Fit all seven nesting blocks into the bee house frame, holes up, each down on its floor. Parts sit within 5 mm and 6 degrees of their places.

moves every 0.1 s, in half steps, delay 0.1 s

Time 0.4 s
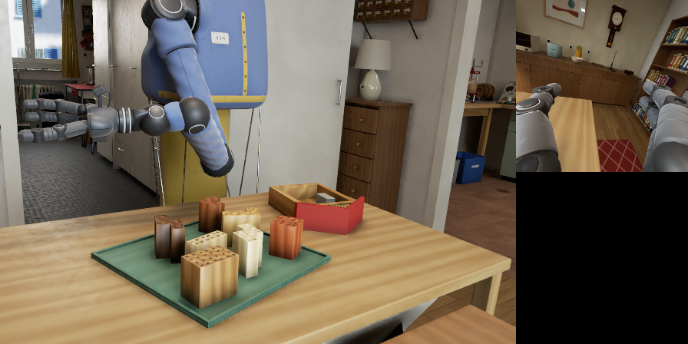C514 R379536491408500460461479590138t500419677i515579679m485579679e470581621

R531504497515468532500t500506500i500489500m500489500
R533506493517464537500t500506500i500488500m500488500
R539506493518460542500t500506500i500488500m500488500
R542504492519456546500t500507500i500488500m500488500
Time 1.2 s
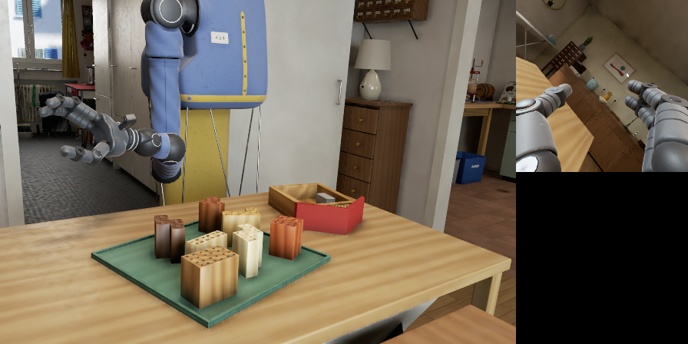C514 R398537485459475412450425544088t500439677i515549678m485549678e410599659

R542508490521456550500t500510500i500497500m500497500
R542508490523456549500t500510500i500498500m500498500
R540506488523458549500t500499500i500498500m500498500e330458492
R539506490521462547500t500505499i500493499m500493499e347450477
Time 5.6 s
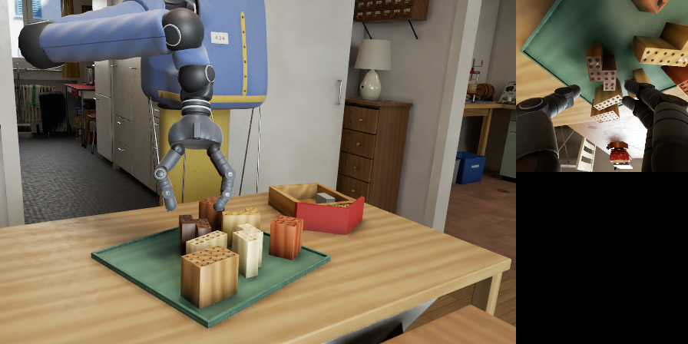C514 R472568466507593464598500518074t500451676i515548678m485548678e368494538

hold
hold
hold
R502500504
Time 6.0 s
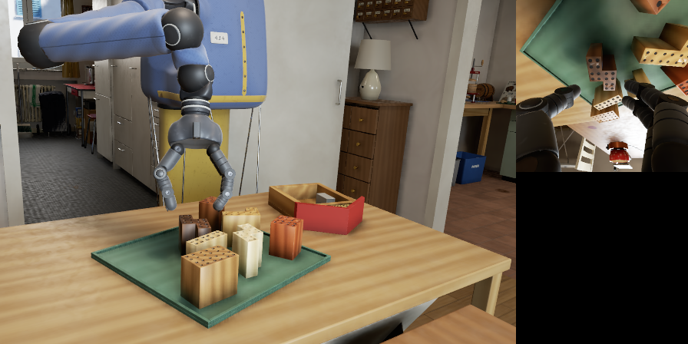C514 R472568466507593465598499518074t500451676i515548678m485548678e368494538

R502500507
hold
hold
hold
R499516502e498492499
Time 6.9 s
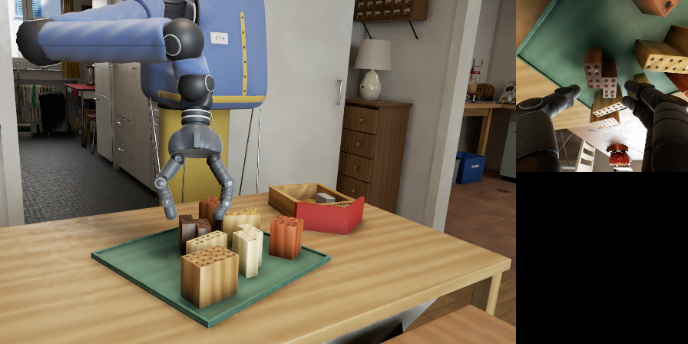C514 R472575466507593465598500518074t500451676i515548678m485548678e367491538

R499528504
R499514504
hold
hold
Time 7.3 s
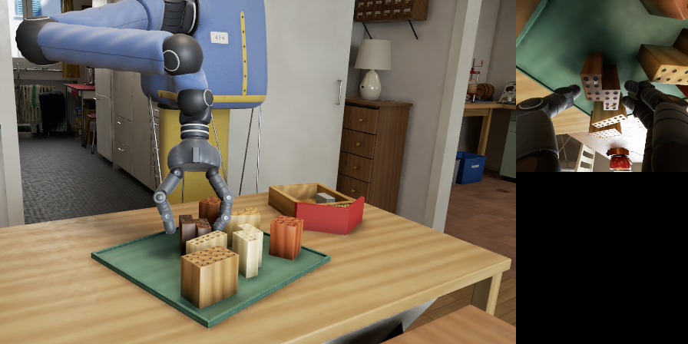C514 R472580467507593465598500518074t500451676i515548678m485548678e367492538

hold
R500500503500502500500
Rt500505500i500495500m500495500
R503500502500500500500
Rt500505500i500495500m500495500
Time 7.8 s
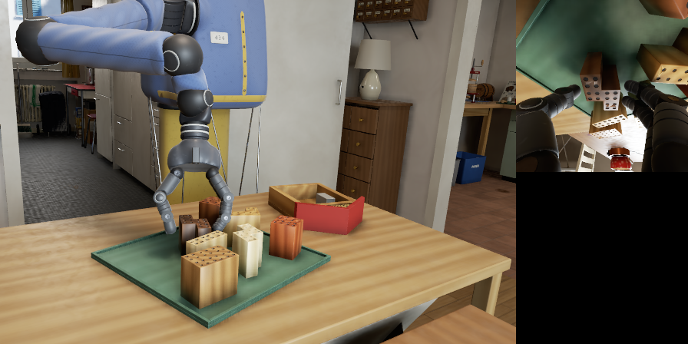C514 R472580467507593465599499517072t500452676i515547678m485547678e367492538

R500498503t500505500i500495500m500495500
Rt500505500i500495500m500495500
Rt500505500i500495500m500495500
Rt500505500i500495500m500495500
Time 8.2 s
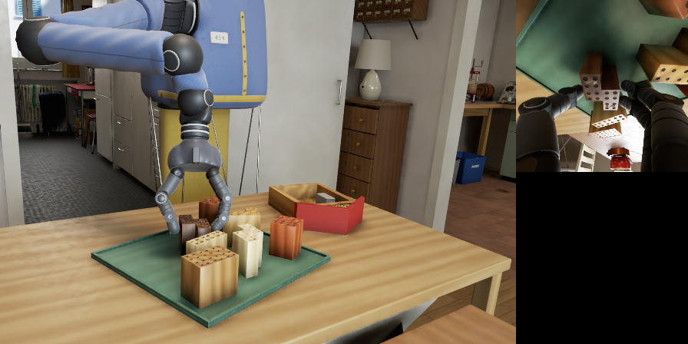C514 R472580467507593465598499517059t500459676i515540678m485540678e367492538

Rt500505500i500495500m500495500
Rt500499500i500495500m500501500
Rt500501500i500499500m500499500
Rt500508498i500496499m500494499
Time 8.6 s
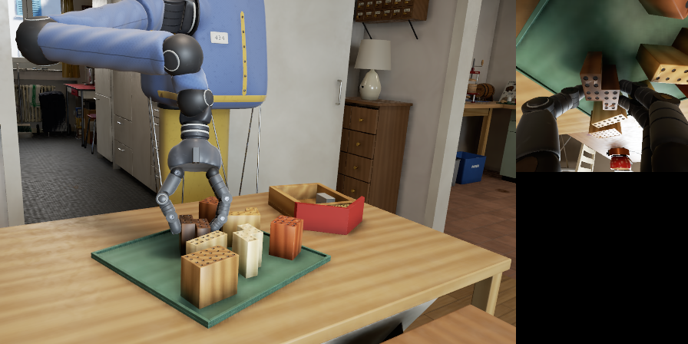C514 R472580467507593465598499517054t500461677i515536678m485539678e367492538

Rt500515497i500492498m500489498
Rt500518495i500488497m500487497
Rm500487497
R500480503t500517495i500487497m500486497e499480494
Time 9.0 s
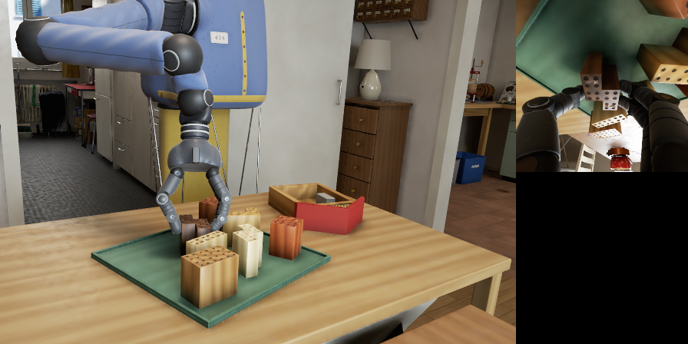C514 R472580466507593465598499517050t500464676i515535678m485538678e367492538

R500446503t500517496e500446487
R503418502e500424484
R503410505e499434489
R502414507e498454493
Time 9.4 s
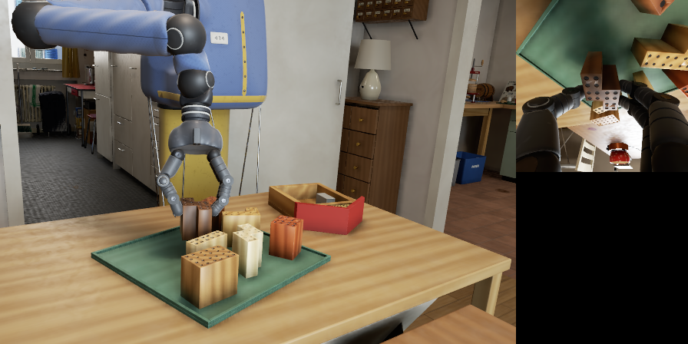C514 R473568467507593464598499518050t500464676i515535678m485537678e367483536

R520430529
R545450562502498501500
R568472588500496500500e538480484
R573490597500496500500e545470482
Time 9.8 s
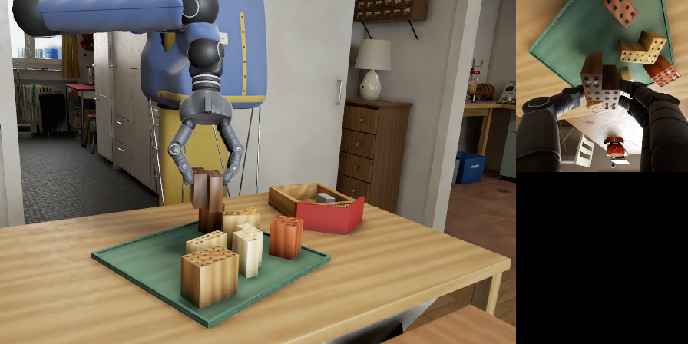C514 R479555475508593465598499519050t500464676i515535678m485537678e369476534

R575496598502496501500e552464480
R572498599502496501500e559464481
R572500599502496501500e566464481
R572500596500494500500e569464484
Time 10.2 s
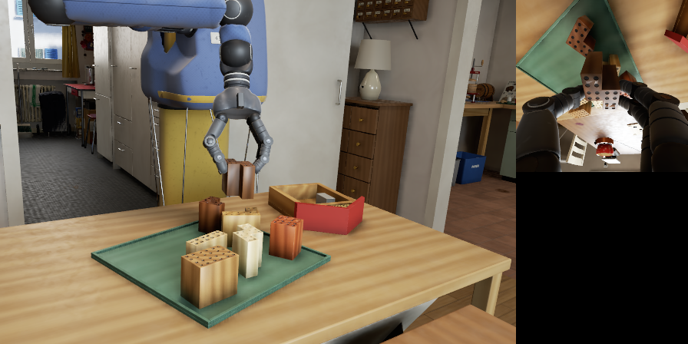C514 R495554496508593465598499521050t500464676i515535678m485537678e380469530

R573500594e575440483
R572500593501496498500e582410487
R570496595502494501500e596392492
R571498597502494501500e610384501
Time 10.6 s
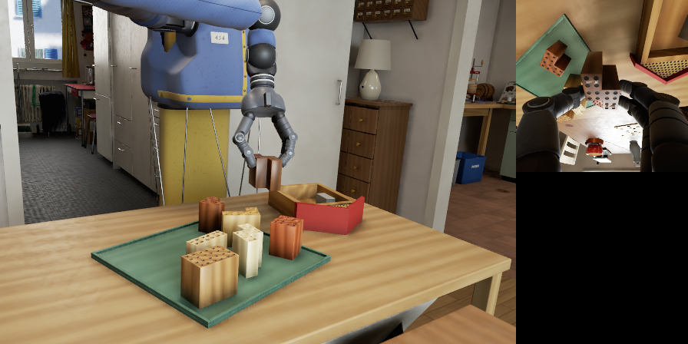C514 R510555516510593464597499525050t500464676i515535678m485537678e397455526

R573496597503496500500e615382510
R572498596503496500500e608422512
R571500597502496501500e604468511
R571500597500494500500e602492513
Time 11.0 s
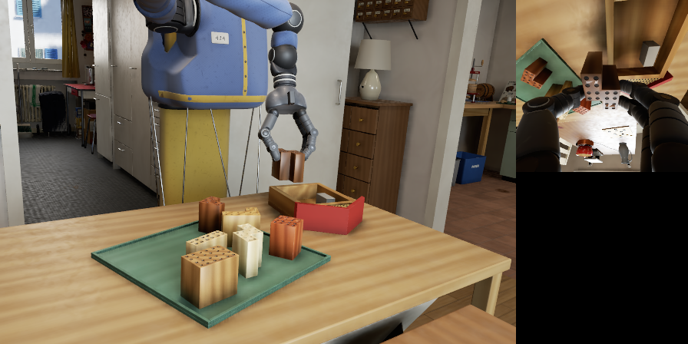C514 R525554537511593465596500528050t500464676i515535678m485537678e423433528

R572504596501494498500e602478520
R569512593e612464530
R556524578e594484526
R532542546502498501500e551516510
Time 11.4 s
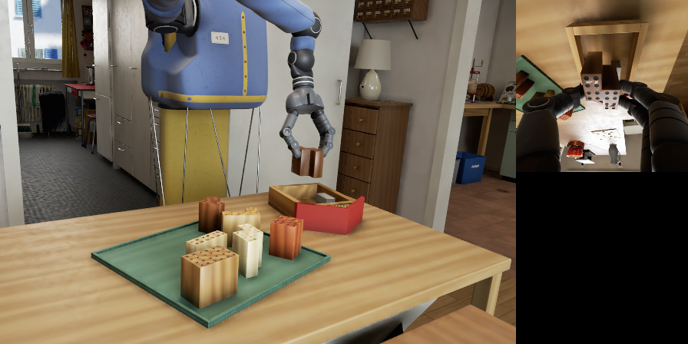C514 R542557559512593465595499531050t500464676i515535678m485538678e454428534

R510542516
R500522503
R499504502
hold
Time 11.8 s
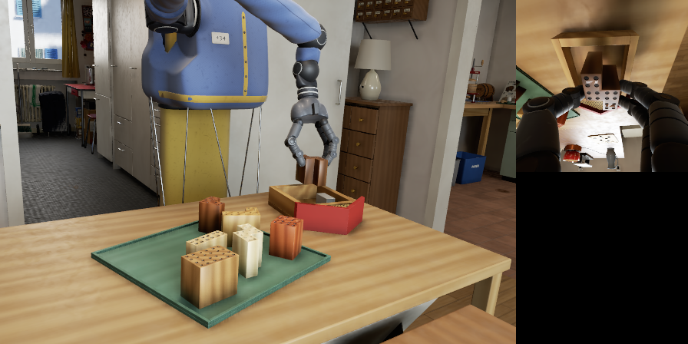C514 R543563560512593466595500531050t500464676i515535678m485538678e457432534

hold
hold
R499514504500498500500
R496524505501496498500
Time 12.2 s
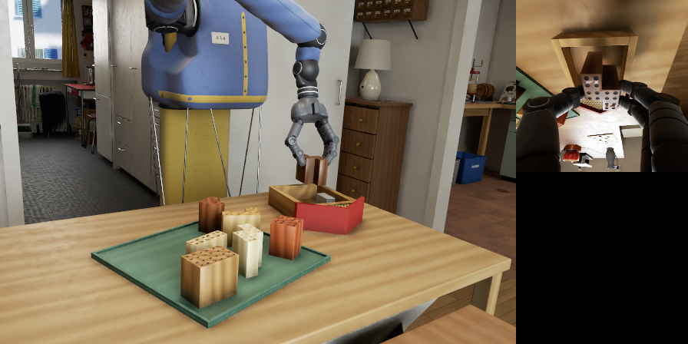C514 R543563561512593466595499532050t500464676i515535678m485538678e457432534

R498524503501496498500
R500518503
R502516504
R502516504
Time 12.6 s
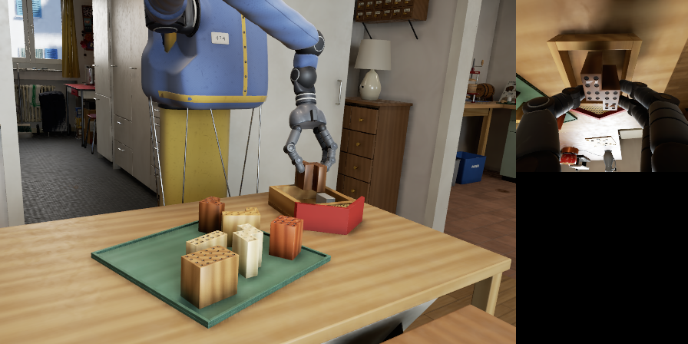C514 R543568561513594467594499534050t500464676i515535678m485538678e456437533

hold
hold
hold
hold
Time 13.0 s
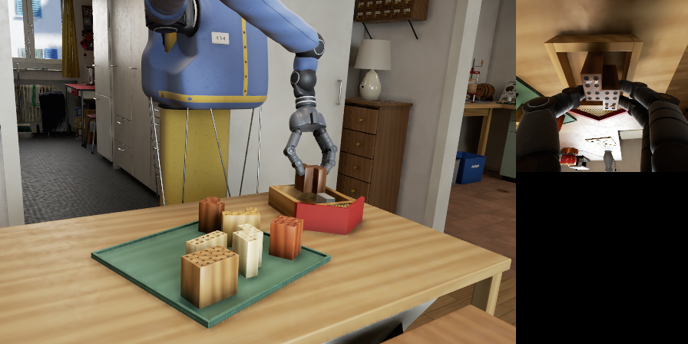C514 R543569561513594467594499534050t500464676i515535678m485538678e456438533

R500520503
R500540503e504520498
R499544502
R500532500
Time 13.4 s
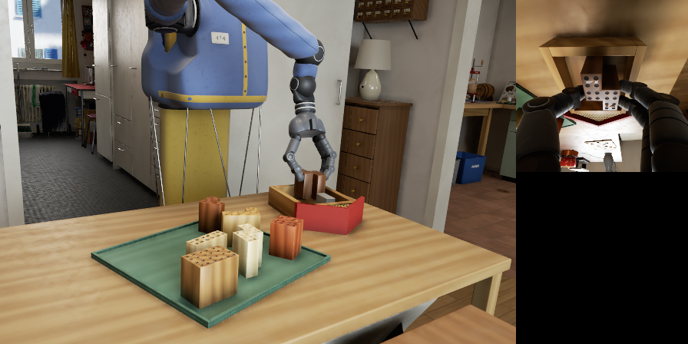C514 R543575561513594467594499534050t500464676i515535678m485538678e457441533

R499522504
R499514504
R500506503
hold
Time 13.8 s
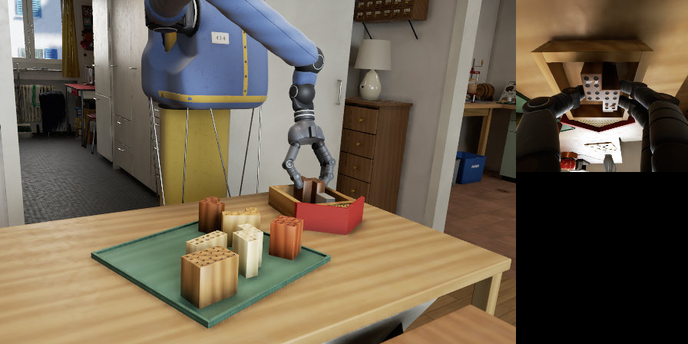C514 R543579561513594467594499534050t500464676i515535678m485538678e458444533

hold
Rt500512497i500490498m500489498
Rt500504499i500496499m500496499
Rt500499500i500501500m500501500
Rt500498500i500502500m500502500
Rt500497500i500503500m500503500
Rt500496500i500504500m500504500
Rt500494500i500505500m500505500
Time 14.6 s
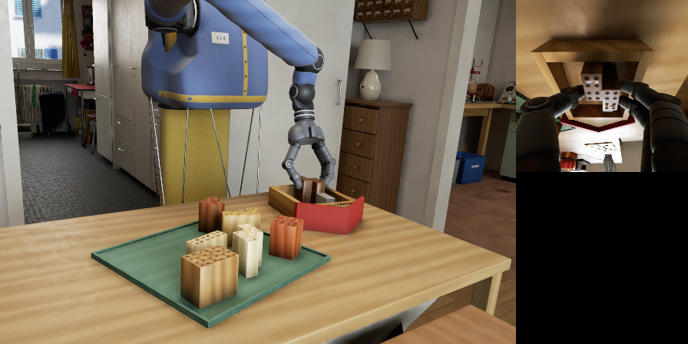C514 R543579561513594467594499534056t500461676i515538678m485540678e458444533

Rm500502500
hold
hold
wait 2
R500466503t500491500i500509500m500508500
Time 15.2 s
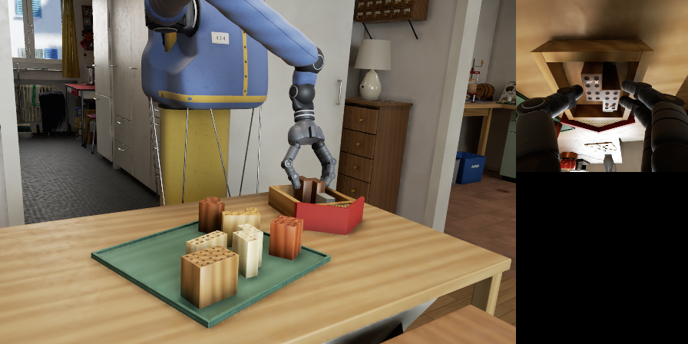C514 R543579561513594467594498534065t500456676i515543678m485543678e458444533

R498432499t500483500i500517500m500517500
R483418476t500483500i500517500m500517500e454438497
R466430450e428444491
R450456424502502501500i500505500e403466484
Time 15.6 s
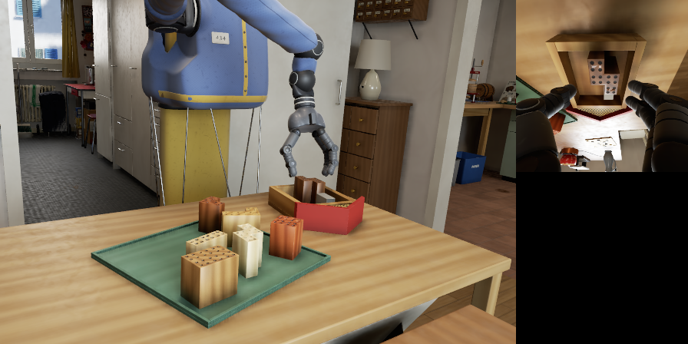C514 R540565557513593467594499534097t500439676i515559678m485559678e449433532

R442484410502504501500e393490481
R438498402500504500500e394498485
R438500402
R438500404499504502500
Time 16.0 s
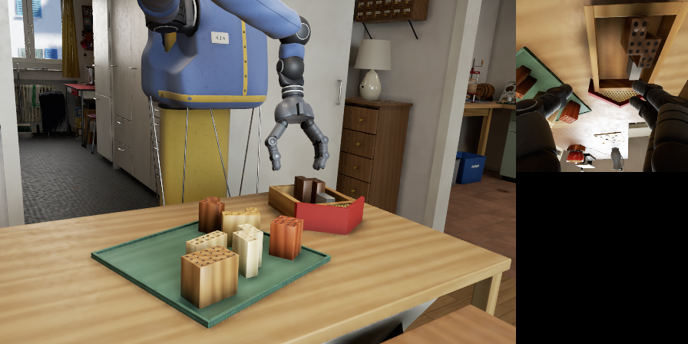C514 R529562540512594468595498532102t500437676i515561678m485561678e432432529

R437500406e404506495
R438500404500504500500e409506499
R437500403e413504503
R437500403497504500500e419504505
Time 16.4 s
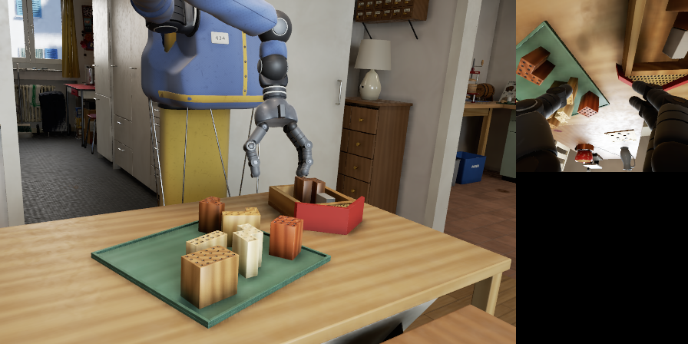C514 R516562518511594468595499530102t500437676i515561678m485561678e411434528

R437500403e427508505
R438504407500502500500e434510506
R442512413500502500500e444512506
R456526434
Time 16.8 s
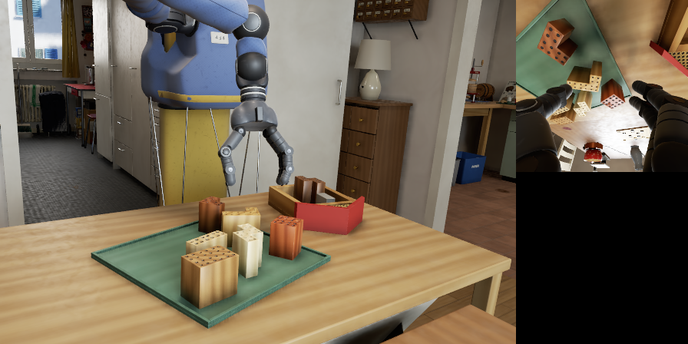C514 R500563494511594468596499528102t500437676i515561678m485561678e393436529

R473534460497502500500
R490524484
R498508499
hold
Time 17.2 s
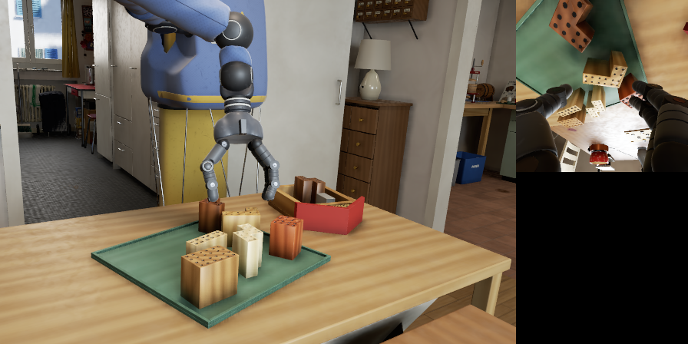C514 R495568486510594467596499527102t500437676i515561678m485561678e391439529

hold
hold
hold
R502516504
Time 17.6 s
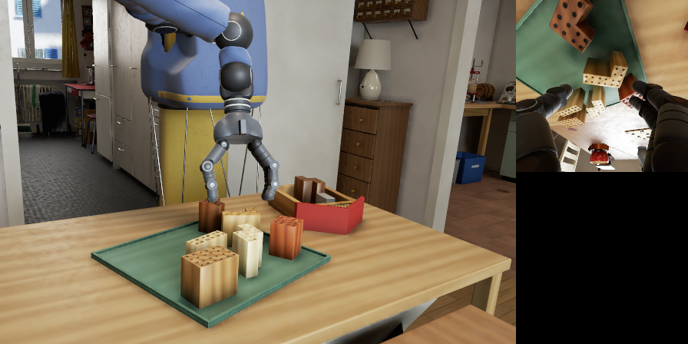C514 R495568486510594466596499527102t500437676i515561678m485561678e390439529

R501534506502500501500
R502542504
R502540504
R500534503e504512498
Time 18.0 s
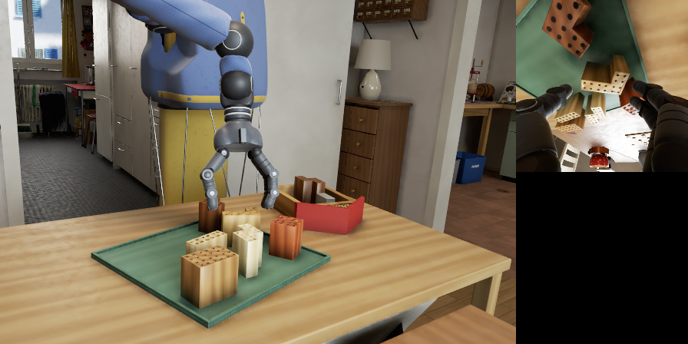C514 R495574486510594467596499527102t500437676i515561678m485561678e392443528

R500526503
R499514504
hold
hold
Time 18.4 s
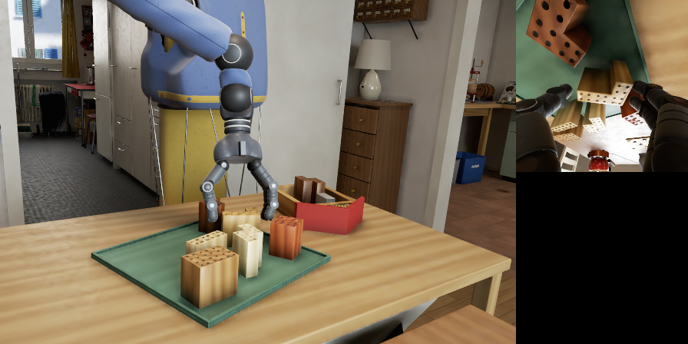C514 R495580486510594467596499527102t500437676i515561678m485561678e394445528

hold
Rt500508500i500495500m500495500
hold
Rt500506500i500495500m500495500
Rt500501500i500495500m500495500
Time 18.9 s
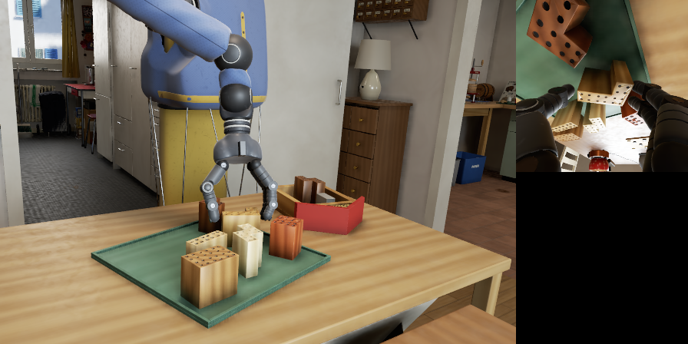C514 R495580486510594467596499527091t500444676i515557678m485557678e394445528

Ri500495500m500495500
Rt500501500i500495500m500495500
Rt500504500i500495500m500495500
Rt500505500i500495500m500495500
